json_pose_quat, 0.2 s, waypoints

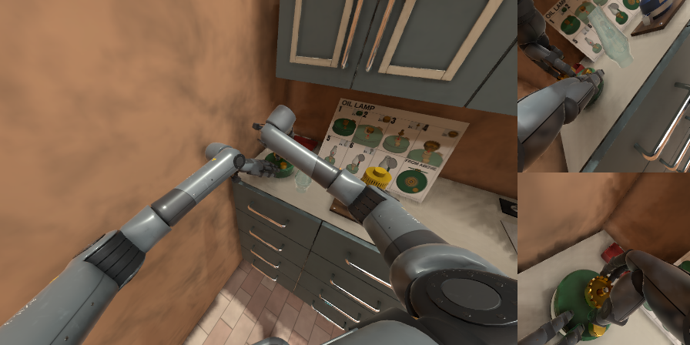R 703 -301 94, 1 0 -100, 78 -63 1, 63, tips 16 7 124, 27 86 125, 6 85 125, -13 42 59. L 619 -169 25, 5 -12 -99, -27 95 -12, 29, tips 58 -103 74, 34 -145 95, 6 -153 101, -22 -144 97. Base. Head -17 41. Camera 127 -24 530, 72 -22 -66, -30 -96 0
{"right": {"position": [0.703, -0.301, 0.094], "rotation": [0.003, 0.902, 0.431, 0.002], "gripper": 0.063, "thumb": [0.016, 0.007, 0.124], "index": [0.027, 0.086, 0.125], "middle": [0.006, 0.085, 0.125], "ring": [-0.013, 0.042, 0.059]}, "left": {"position": [0.619, -0.169, 0.025], "rotation": [0.014, -0.138, 0.988, -0.061], "gripper": 0.029, "thumb": [0.058, -0.103, 0.074], "index": [0.034, -0.145, 0.095], "middle": [0.006, -0.153, 0.101], "ring": [-0.022, -0.144, 0.097]}, "base": [0.000, 0.000, 0.000], "head": [-0.300, 0.722]}

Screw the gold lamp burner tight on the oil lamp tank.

{"right": {"position": [0.704, -0.301, 0.092], "rotation": [-0.001, 0.779, 0.626, 0.000], "gripper": 0.066, "thumb": [0.017, 0.006, 0.124], "index": [0.027, 0.088, 0.125], "middle": [0.006, 0.088, 0.125], "ring": [-0.013, 0.041, 0.065]}, "left": {"position": [0.618, -0.164, 0.010], "rotation": [0.002, -0.137, 0.990, -0.025], "gripper": 0.014, "thumb": [0.058, -0.104, 0.074], "index": [0.033, -0.144, 0.095], "middle": [0.006, -0.129, 0.121], "ring": [-0.022, -0.144, 0.098]}}
